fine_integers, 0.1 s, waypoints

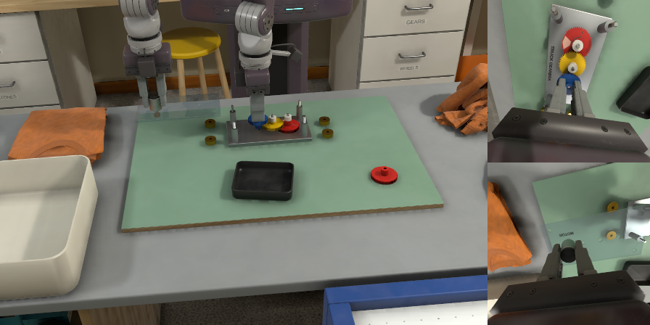R 420 -244 882, 0 0 -100, -11 99 0, 27. L 395 -21 826, 0 0 -100, 99 11 0, 15. Base. Camera 1485 22 1493, -80 -6 -59, -4 100 -5
41980,-24412,88173,1694,-31322,11,2663,39549,-2075,82645,20880,23411,16,1500,0,0,0

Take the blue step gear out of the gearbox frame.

41919,-24388,88169,1697,-31344,0,1832,39453,-2085,85366,20915,23453,-51,1039,38,-15,3
